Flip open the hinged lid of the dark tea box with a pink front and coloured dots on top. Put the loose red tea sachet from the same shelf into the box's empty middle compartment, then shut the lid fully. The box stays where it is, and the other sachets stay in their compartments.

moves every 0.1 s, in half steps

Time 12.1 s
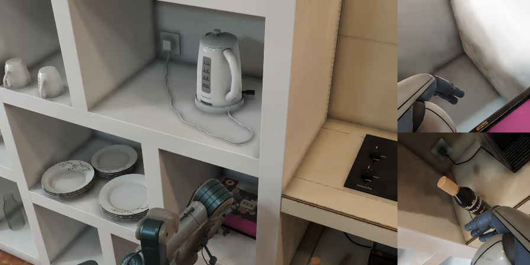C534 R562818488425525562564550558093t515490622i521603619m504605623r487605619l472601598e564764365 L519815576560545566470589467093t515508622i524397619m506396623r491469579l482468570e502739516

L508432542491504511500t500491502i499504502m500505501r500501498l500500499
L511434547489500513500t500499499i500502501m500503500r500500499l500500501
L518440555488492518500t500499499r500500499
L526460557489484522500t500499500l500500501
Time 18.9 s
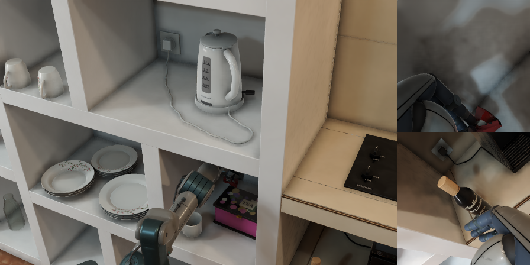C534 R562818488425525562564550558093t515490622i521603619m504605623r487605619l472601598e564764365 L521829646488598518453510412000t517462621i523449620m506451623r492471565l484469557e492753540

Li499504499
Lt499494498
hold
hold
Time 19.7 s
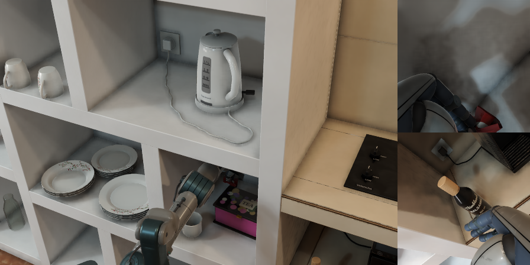C534 R562818488425525562564550558093t515490622i521603619m504605623r487605619l472601598e564764365 L521829646488598518453510412000t516462621i523451619m507451624r492471565l484469557e492753540

hold
hold
hold
hold
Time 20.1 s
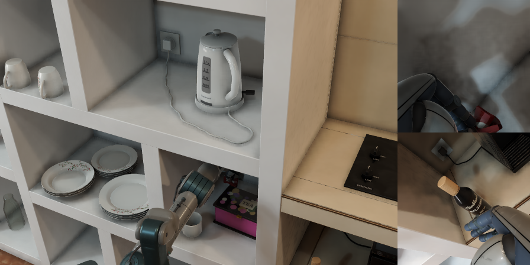C534 R562818488425525562564550558093t515490622i521603619m504605623r487605619l472601598e564764365 L521829646488598518453510412000t516462622i523451619m507451624r492471565l484469557e492753540

Lt500492497i500502499
hold
hold
hold
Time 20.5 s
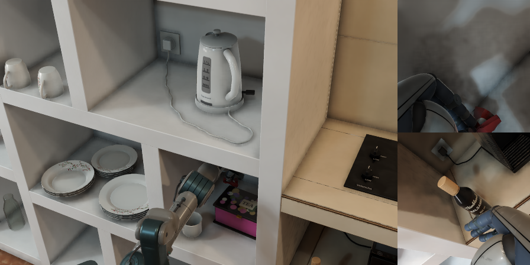C534 R562818488425525562564550558093t515490622i521603619m504605623r487605619l472601598e564764365 L521829646488598518453510412000t517462621i523451619m507451623r492471565l484469557e492753540

hold
hold
Lt499493498
hold
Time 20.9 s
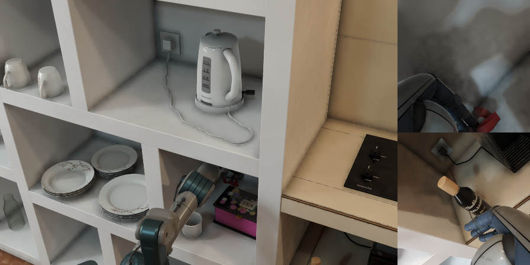C534 R562818488425525562564550558093t515490622i521603619m504605623r487605619l472601598e564764365 L521829646488598518453510412000t517462621i524451619m507452623r492471565l484469557e492753540

hold
hold
Li499503499
hold
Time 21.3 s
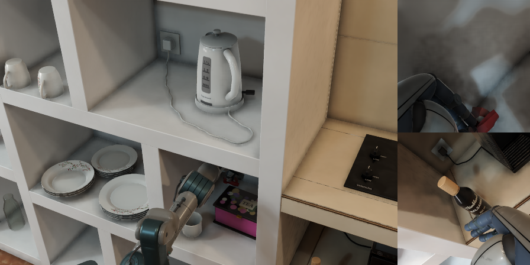C534 R562818488425525562564550558093t515490622i521603619m504605623r487605619l472601598e564764365 L521829646488598518453510412000t517461621i524451619m507452623r492471565l484469557e492753540

hold
hold
Lt499493498
hold
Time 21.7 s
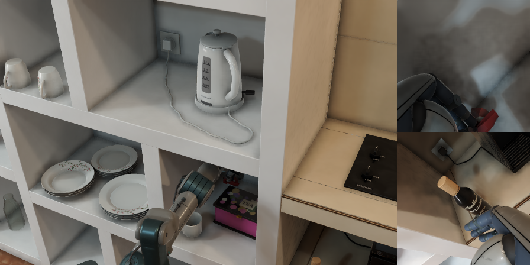C534 R562818488425525562564550558093t515490622i521603619m504605623r487605619l472601598e564764365 L521829646488598518453510412000t517461622i524451619m507453623r492471565l484469557e492753540

hold
Lt498492497
hold
hold
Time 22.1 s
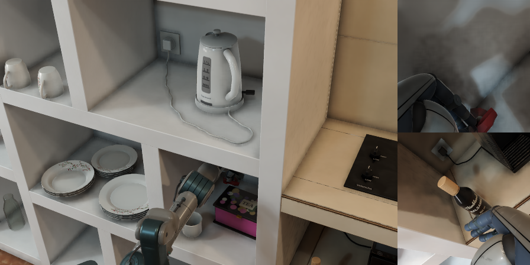C534 R562818488425525562564550558093t515490622i521603619m504605623r487605619l472601598e564764365 L521829646488598518453510412000t518461622i524451619m506453622r492471565l484469557e492753540

hold
hold
hold
hold
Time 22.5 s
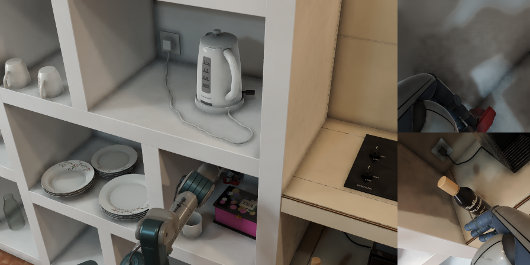C534 R562818488425525562564550558093t515490622i521603619m504605623r487605619l472601598e564764365 L521829646488598518453510412000t517460622i524451619m506454622r492471565l484469557e492753540

hold
hold
hold
Li499504498
